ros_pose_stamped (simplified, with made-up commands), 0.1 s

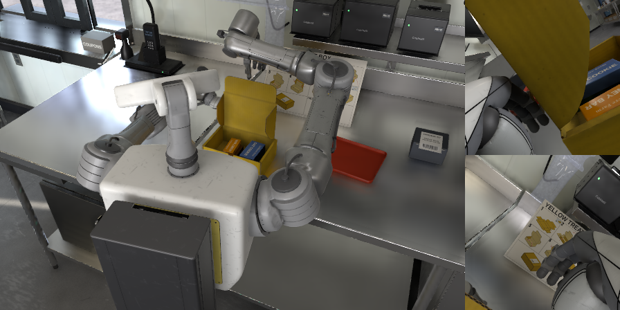R 747 9 320, 0 0 -100, 98 -18 0, 61, tips 12 12 134, 25 89 135, 6 89 135, -11 90 131. L 757 76 48, -10 -40 -91, 3 91 -41, 53, tips 13 -16 134, 24 -86 136, 6 -86 135, -11 -86 131. Base. Camera -537 -280 973, 75 22 -62, 27 -96 -1
right_pose: {position: {x: 0.7466, y: 0.0089, z: 0.3203}, orientation: {x: 0.767, y: 0.641, z: 0.000, w: 0.001}}
right_gripper: {position: 0.0613}
right_thumb: {thumb_x: 0.0122, thumb_y: 0.0118, thumb_z: 0.1339}
right_index: {index_x: 0.0249, index_y: 0.0894, index_z: 0.1353}
right_middle: {middle_x: 0.0060, middle_y: 0.0893, middle_z: 0.1348}
right_ring: {ring_x: -0.0112, ring_y: 0.0899, ring_z: 0.1314}
left_pose: {position: {x: 0.7574, y: 0.0763, z: 0.0480}, orientation: {x: -0.028, y: -0.977, z: 0.208, w: 0.048}}
left_gripper: {position: 0.0533}
left_thumb: {thumb_x: 0.0129, thumb_y: -0.0162, thumb_z: 0.1340}
left_index: {index_x: 0.0243, index_y: -0.0860, index_z: 0.1356}
left_middle: {middle_x: 0.0063, middle_y: -0.0856, middle_z: 0.1355}
left_ring: {ring_x: -0.0113, ring_y: -0.0864, ring_z: 0.1314}
base: {forward: 0.0000, left: 0.0000, turn_left: 0.000}

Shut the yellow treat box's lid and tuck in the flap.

right_pose: {position: {x: 0.7491, y: 0.0086, z: 0.3184}, orientation: {x: 0.767, y: 0.641, z: -0.001, w: 0.002}}
right_gripper: {position: 0.0612}
right_thumb: {thumb_x: 0.0127, thumb_y: 0.0115, thumb_z: 0.1340}
right_index: {index_x: 0.0248, index_y: 0.0889, index_z: 0.1353}
right_middle: {middle_x: 0.0060, middle_y: 0.0895, middle_z: 0.1348}
right_ring: {ring_x: -0.0111, ring_y: 0.0904, ring_z: 0.1314}
left_pose: {position: {x: 0.7575, y: 0.0765, z: 0.0482}, orientation: {x: -0.028, y: -0.977, z: 0.208, w: 0.048}}
left_thumb: {thumb_x: 0.0128, thumb_y: -0.0165, thumb_z: 0.1340}
left_index: {index_x: 0.0243, index_y: -0.0861, index_z: 0.1356}
left_middle: {middle_x: 0.0063, middle_y: -0.0857, middle_z: 0.1355}
left_ring: {ring_x: -0.0112, ring_y: -0.0867, ring_z: 0.1309}
base: {forward: 0.0001, left: 0.0000, turn_left: 0.000}
